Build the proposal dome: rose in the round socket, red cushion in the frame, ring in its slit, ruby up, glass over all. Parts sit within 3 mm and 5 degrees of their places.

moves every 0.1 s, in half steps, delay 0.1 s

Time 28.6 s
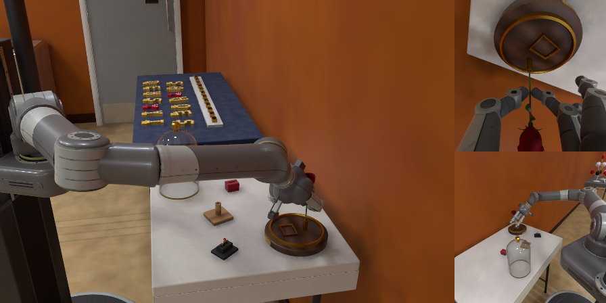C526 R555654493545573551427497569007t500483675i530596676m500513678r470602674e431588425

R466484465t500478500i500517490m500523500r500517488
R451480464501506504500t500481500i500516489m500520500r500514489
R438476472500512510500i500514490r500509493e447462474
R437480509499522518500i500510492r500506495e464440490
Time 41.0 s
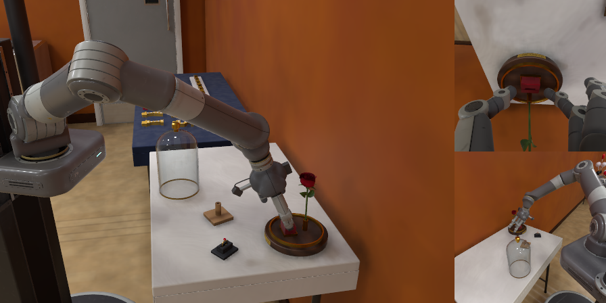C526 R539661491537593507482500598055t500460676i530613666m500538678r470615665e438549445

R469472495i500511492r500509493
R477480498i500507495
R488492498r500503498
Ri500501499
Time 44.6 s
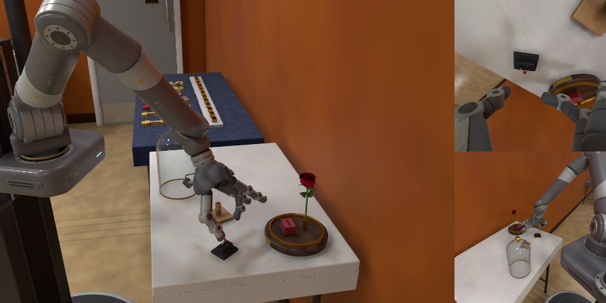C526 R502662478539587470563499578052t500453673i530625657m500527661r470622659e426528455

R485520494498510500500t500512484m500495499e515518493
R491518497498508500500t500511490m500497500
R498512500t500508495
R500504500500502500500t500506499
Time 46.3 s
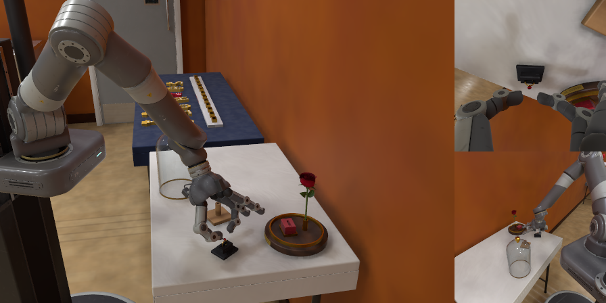C526 R500670477537587467567500574024t500475658i530624657m500522660r470625657e433535453

R500522498
R500518500
R498514500
R500508500
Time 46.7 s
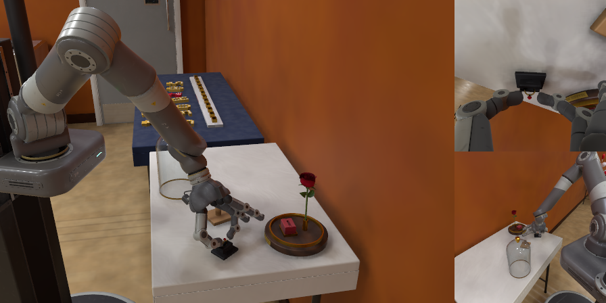C526 R500675477537587467567500574024t500475658i530624657m500522660r470625657e435538452

R500504500
hold
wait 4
Rt500505500m500495500
hold
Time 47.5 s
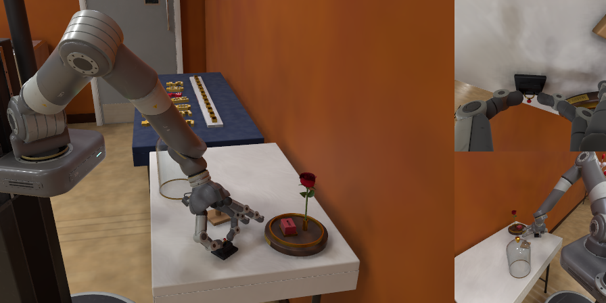C526 R500676477537587467567500574024t500476658i530624657m500522660r470625657e436538452

Rm500495500
Rt500504500m500495500
Rt500499499i500500501m500499499
Rt500501498i500498503m500496497r500495504
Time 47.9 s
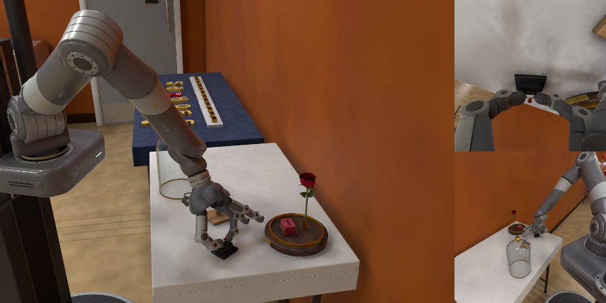C526 R500675477537587467567500574015t500479658i530625657m500518660r470625657e436538452

Ri500493506r500493506
Rt500502499m500497499r500493506
R500498500i500495504m500498500r500492506
R500492500r500493505
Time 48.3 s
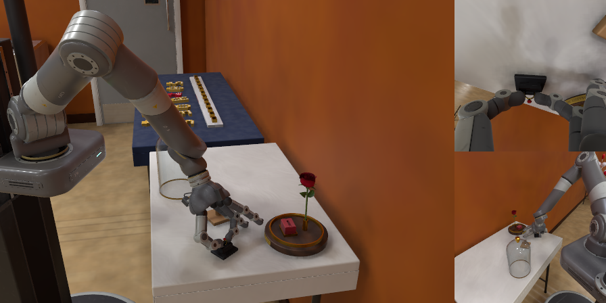C526 R500676477537587467567500574015t500479657i530614666m500517660r470617663e436538452

R500484500
R500480498m500497499r500496503
R500480500
R500484502
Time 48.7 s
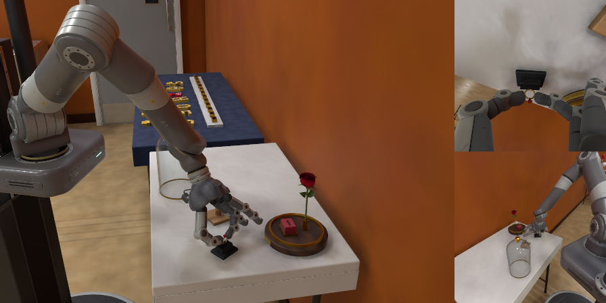C526 R500672477537587466567500574015t500479657i530613667m500517660r470612667e434536453

R500488500
hold
hold
hold
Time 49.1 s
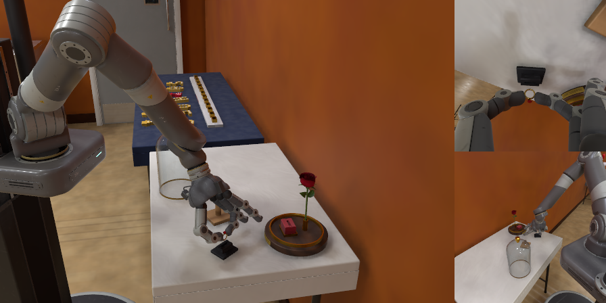C526 R500670477537587467567500574015t500479657i530613667m500517660r470610668e432534453

hold
hold
R507486503500496500500
R517472507500488500500
R530470511500482500500e484486501
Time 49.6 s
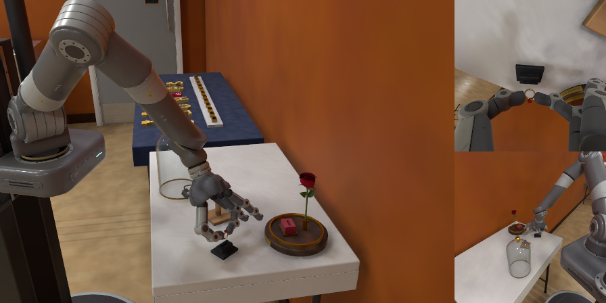C526 R502667477538587468564500577015t500479657i530613667m500517660r470610668e431532454

R543474515500476500500e489494498
R551480516500470500500
R554484517500468500500m500496499r500499500
R552488518500466500500i500502498m500496498r500498501
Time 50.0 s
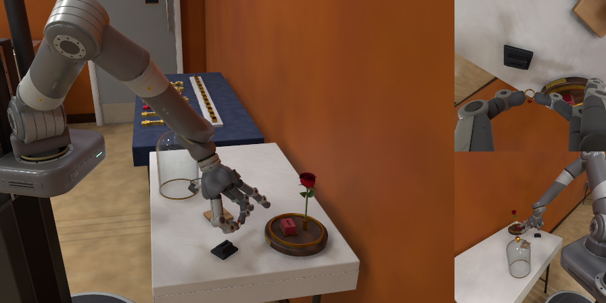C526 R511663481543587475549500587015t500479657i530613667m500517660r470610668e429531454

R552492518502464498500i500501499m500495498r500497502
R550494518502466498500t500503499i500501500r500495503
R549494516500466500500i500501499r500494503
R549496516500466500500r500495503
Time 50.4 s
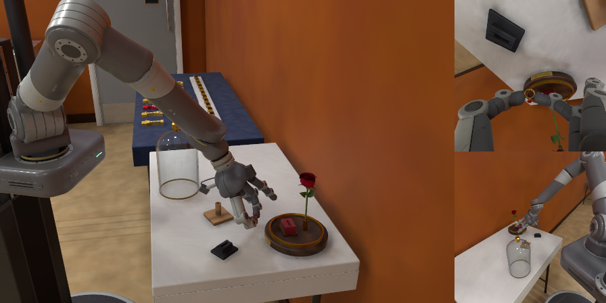C526 R524661485549587489521500598015t500479658i530611668m500517660r470605671e431533453

R551498516500466500500i500498501r500496502
R549498516502468498500i500495503e514524486
R549500516502470498500e515528483
R545502515500474500500i500495503e518530489
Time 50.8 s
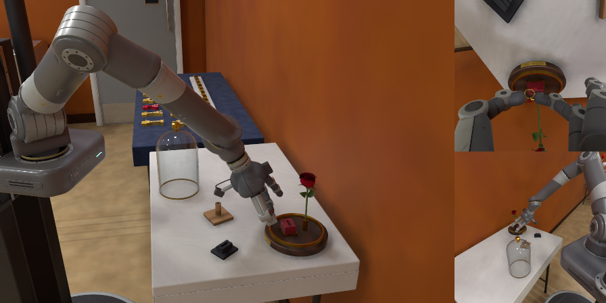C526 R535661490550587502496500600015t500479658i530608670m500517660r470601673e434538451

R541504513500478500500i500495503r500499500
R537506512500484500500
R532508511500488498500
R524508508500490498500t500502499i500499500m500496498r500502499
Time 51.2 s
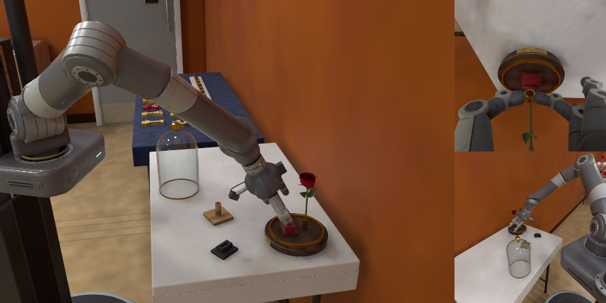C526 R542662492549587508484500599015t500479658i530603672m500517660r470600673e437543450

R513508504i500502498m500497498r500506497
R506504501502498500500i500505497r500508496
Ri500506497r500507496
Ri500505497
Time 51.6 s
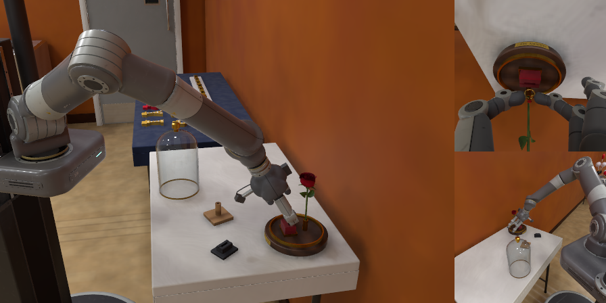C526 R545664493549587510480500598015t500479658i530606671m500517660r470606670e440547449

hold
Rr500502499
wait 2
R498504498
R498508498
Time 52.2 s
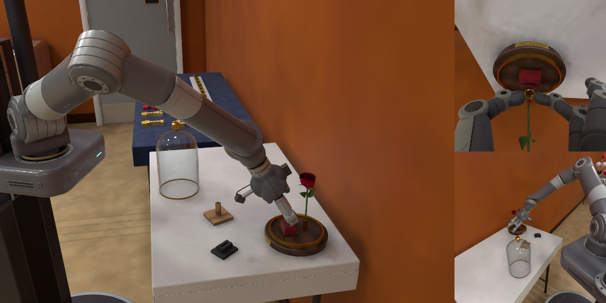C526 R545664493549587510480500598015t500479658i530610668m500517660r470610668e440547449

R500512500
R500512500
R500512498
R500512500
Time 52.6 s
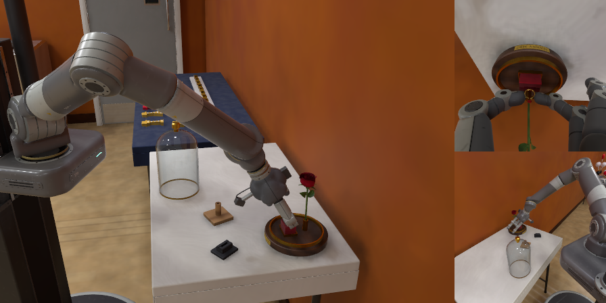C526 R545667493549587510480500598015t500479658i530610668m500517660r470610668e441548449

R500512500
R500508502
R498504500
hold
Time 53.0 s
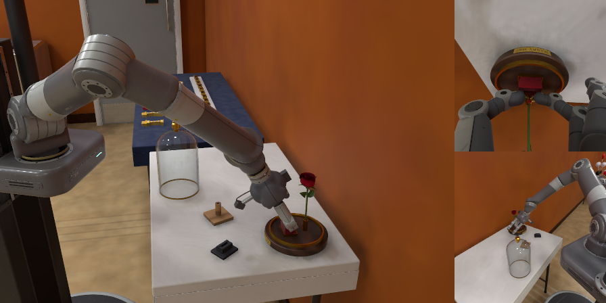C526 R545668493549587510480500598015t500479658i530610668m500517660r470610668e441549449

R500500500
hold
hold
hold
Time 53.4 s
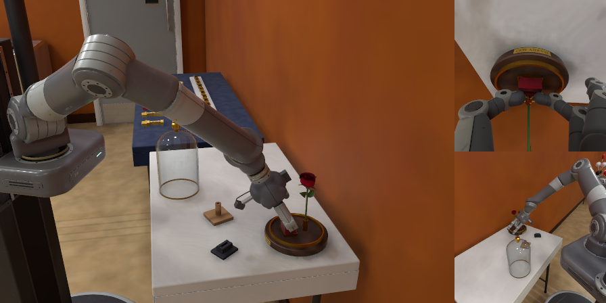C526 R545668493549587510480500598015t500479658i530610668m500517660r470610668e441549449

Rt500501500m500498499
Rt500500499m500499500
Rt500498500m500502500
Rt500497500m500503500
Rt500496500m500504500
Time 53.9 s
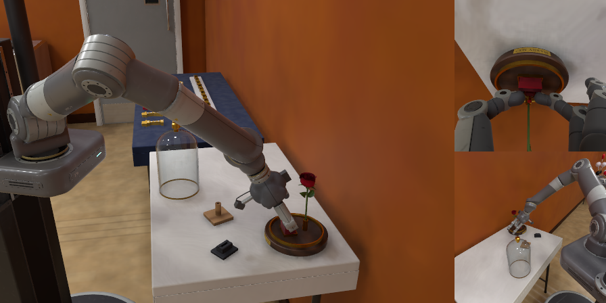C526 R545668493549587510480500598018t500478658i530610668m500519660r470610668e441549449

Rt500495500i500504497m500505500r500504497
Rt500497500i500509493m500504500r500509494
Ri500511492r500511492
Ri500509493r500509493
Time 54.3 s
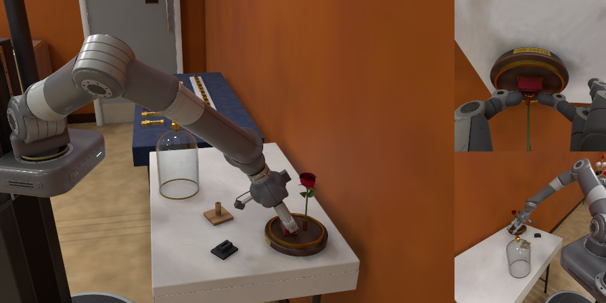C526 R545668493549587510480500598026t500474658i530617663m500523660r470618663e441549449

Ri500507495r500506495
R500496500
R500488500i500502498r500502498
R494480499r500501499
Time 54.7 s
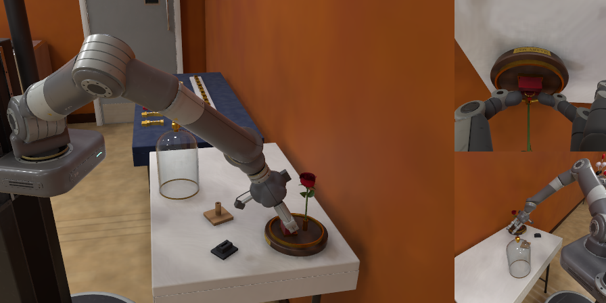C526 R545668493549587510480500598027t500473658i530625657m500524660r470624658e441549449

R488474498i500501499
R481470495i500505496
R473472494i500505496
R473476494i500502498e474478492
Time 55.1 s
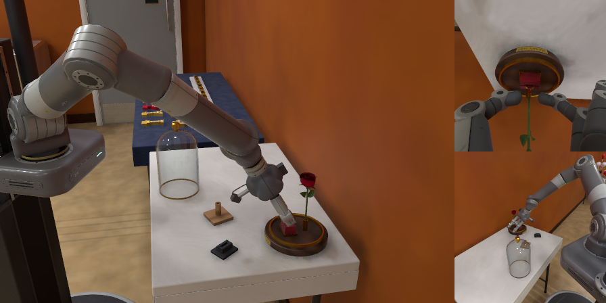C526 R541661492549586510480500598027t500473658i530625657m500524660r470624657e436543448

R479480495e478484491
R487488496e485490496
R494496499i500502498e494496499
Ri500503497
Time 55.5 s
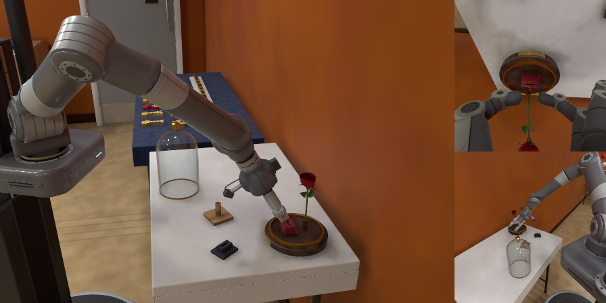C526 R537658491549586510480500598027t500473658i530622659m500524660r470624657e433540447

hold
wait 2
Rt500498503i500502498m500503503r500499501
Rt500485513i500494504m500517513r500491507
Rt500462521i500484512m500541520r500479515
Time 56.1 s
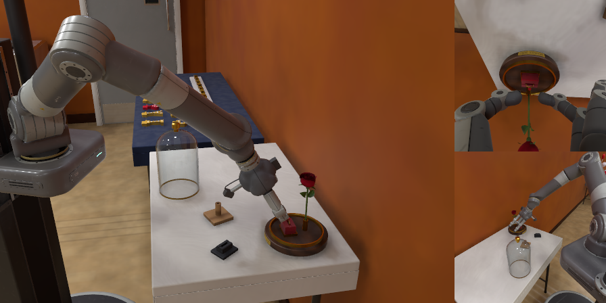C526 R538658491549587510480500598036t500470662i530619662m500529665r470622659e433540447

Rt500446516i500476515m500551515r500472518
Rt500453507i500482510m500543505r500475514
Rt500468498i500491504m500524499
Rt500484497i500500499m500515498
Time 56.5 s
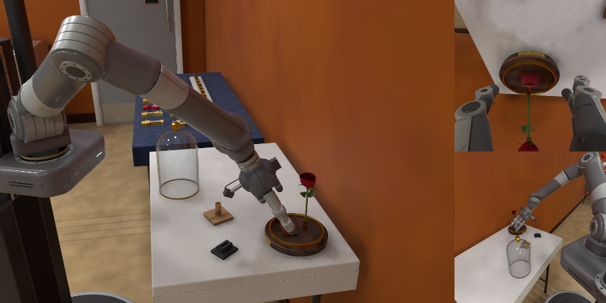C526 R538658491549587510480500598145t500414678i530591680m500583680r470593677e433540447

Rt500493498i500504497
Rt500497499i500506496m500504499
R495490505i500506496
R484472513498500502500i500506496
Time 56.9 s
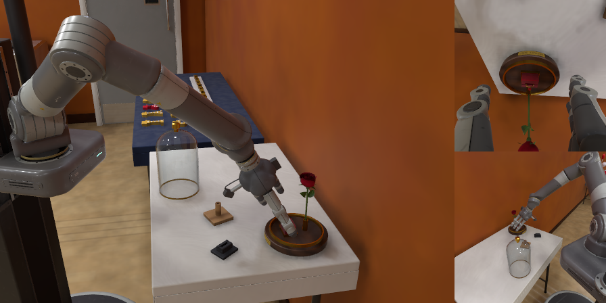C526 R537658491549587510480500598152t500408676i530589681m500590679r470591678e433540447

R470452525499500504500i500506496
R456442540499498506500i500506496
R445436548499498506500i500506496e463452518
R438434555497498509500i500506496e459452521
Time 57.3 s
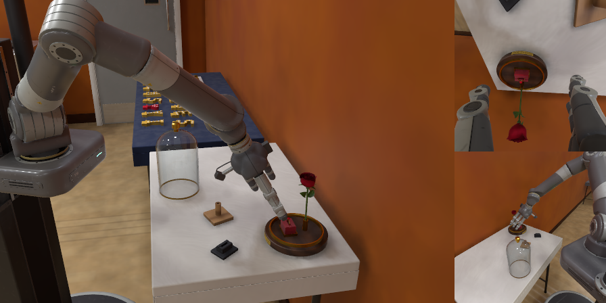C526 R528646500546588510480500598152t500407676i530588681m500590678r470591678e425529451

R437436557498498511500i500507496
R435436560498498512500i500507496
R433438558498500512500
R431440558498498512500
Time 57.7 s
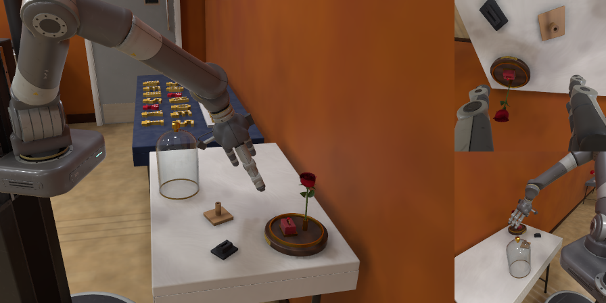C526 R515633511540591508479500598152t500407676i530589681m500590678r470591678e418521456

R431440560498498514500e465470522
R431440560498498514500e469474519
R431444560498498514500e469476523
R429446561496498515500e472478525
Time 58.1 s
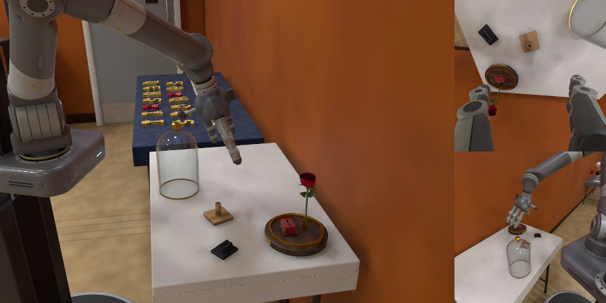C526 R498619525530595507478500597152t500407676i530589681m500590678r470591678e407512464

R427448563496498515500
R425452563498498514500
R423458564498498514500
R421462564498500512500
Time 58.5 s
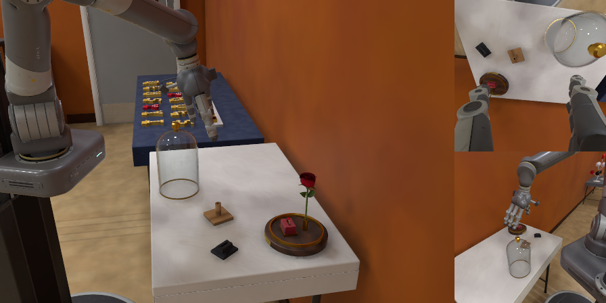C526 R481608539521598505476500597152t500407676i530589681m500590678r470591678e401507469

R422472566498500512500
R423482564498498511500
R431492558499498508500
R439504549499498508500
